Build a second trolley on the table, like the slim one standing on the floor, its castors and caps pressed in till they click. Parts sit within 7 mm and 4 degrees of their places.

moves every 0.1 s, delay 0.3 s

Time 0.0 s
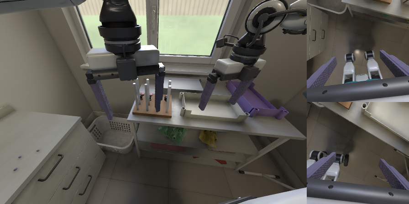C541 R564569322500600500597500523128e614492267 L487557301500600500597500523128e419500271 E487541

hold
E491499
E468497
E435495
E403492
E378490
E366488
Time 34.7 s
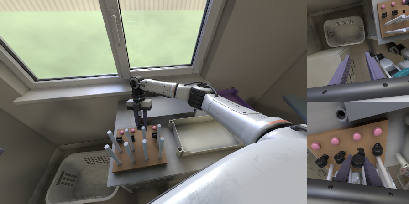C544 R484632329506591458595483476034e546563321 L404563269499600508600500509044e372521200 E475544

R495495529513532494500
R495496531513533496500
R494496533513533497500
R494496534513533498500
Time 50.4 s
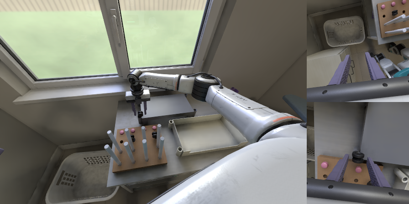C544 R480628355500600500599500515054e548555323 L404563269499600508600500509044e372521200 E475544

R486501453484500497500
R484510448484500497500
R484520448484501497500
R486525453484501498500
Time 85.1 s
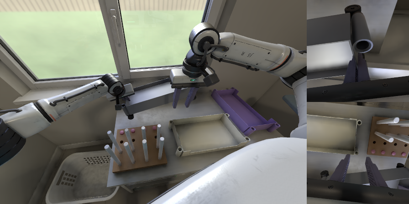C544 R531584328499600509400500491046e604533310 L459614371499583556404514477003e419548269 E475544

L498523506501502501500
L500509501
hold
hold
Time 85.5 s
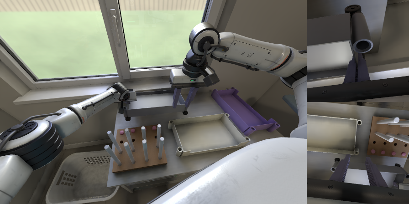C544 R531584328499600509400500491046e604533309 L456628378490582556401497486003e435555272 E475544

hold
hold
L501499500
L502499501
hold
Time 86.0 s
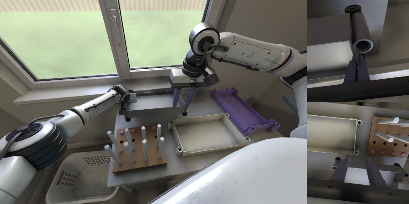C544 R531584328499600509400500491046e604533309 L456629379490582557401498486003e437556272 E475544

hold
hold
L499505501500500496500
L499512502501500494500
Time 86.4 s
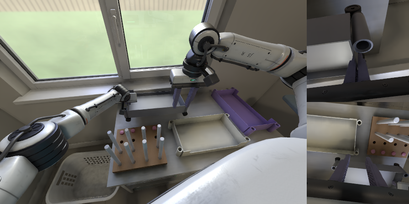C544 R531584328499600509400500491046e604533309 L457629379490582557401498486003e437556272 E475544

L500514502
L500514501
L501514500500500498500
L501515499
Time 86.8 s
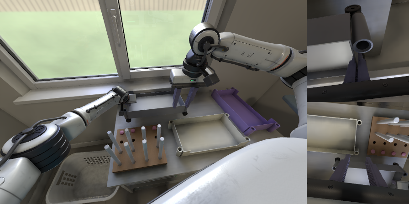C544 R531584328499600509400500491046e604533309 L456633379493582557401501486003e438558272 E475544

L501509500
hold
L501499500
hold
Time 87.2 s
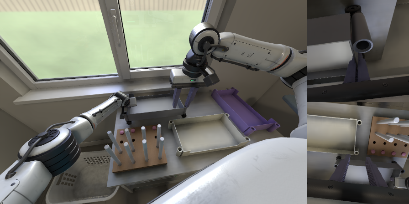C544 R531584328499600509400500491046e604533309 L456639379492582557401501486003e443562271 E475544

hold
hold
hold
R500502500e500499500 L501502500e496501500
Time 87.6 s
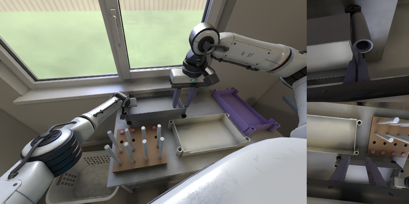C544 R531584328499600509400500491046e604533309 L456640379493582557401501486003e444562271 E475544

R500505500e500502500 L501505500e496504500
R500505500e500504500 L501504501e496505500
Le496503500
R500500500
hold
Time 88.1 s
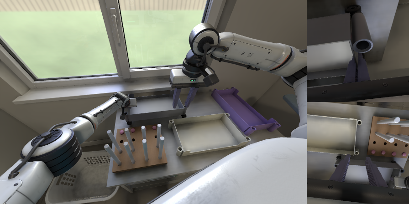C544 R531584328499600509400500491046e604532309 L456639379492582557401501486003e444562271 E475544

hold
L501501499500500497525
hold
hold
hold
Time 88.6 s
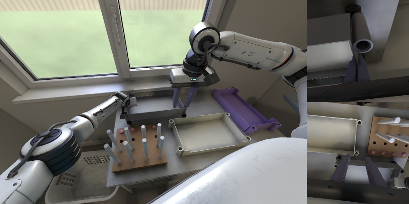C544 R531583328499600509400500491046e604532309 L456639380492582557401501486003e444561271 E475544

R499501500499500500494 L499498500
R488509499495502500500 L500483500500500500500
R475519497490503500500 L500465501
R466525496486504500500 L499456500
